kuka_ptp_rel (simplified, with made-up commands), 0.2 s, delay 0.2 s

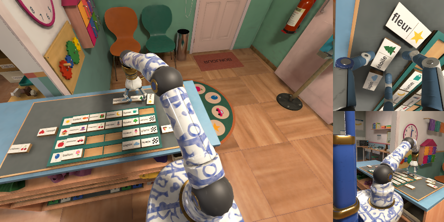R joints -14 54 13 58 -10 70 -150, 629 207 46, -1 1 -100, -100 9 1, 66, tips 0 -41 147, 35 21 146, -35 20 146. Torso joints 496. Base. Camera 14 138 663, 61 -11 -79, -18 -98 0

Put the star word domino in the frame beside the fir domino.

PTP_REL {A1 0.03, A2 0.37, A3 -0.02, A4 0.36, A5 -0.09, A6 -0.73, A7 0.06}
